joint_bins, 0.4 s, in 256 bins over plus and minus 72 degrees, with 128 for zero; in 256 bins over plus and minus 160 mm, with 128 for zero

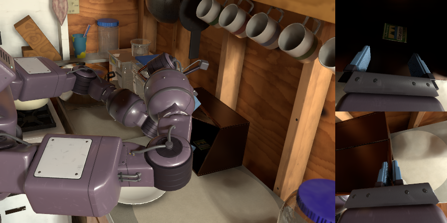R joints 91 49 -56 102 57 -91 -112, 691 -93 301, 66 -1 -76, -2 -100 0, 10. L joints 80 40 -83 83 23 -56 -93, 787 90 30, 82 -2 -58, -2 -100 0, 94. Torso joints 232. Camera 139 -961 778, 42 79 -44, 89 -44 6

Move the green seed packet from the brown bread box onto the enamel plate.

128 128 128 128 128 128 128 24 129 125 128 120 130 132 125 255 128
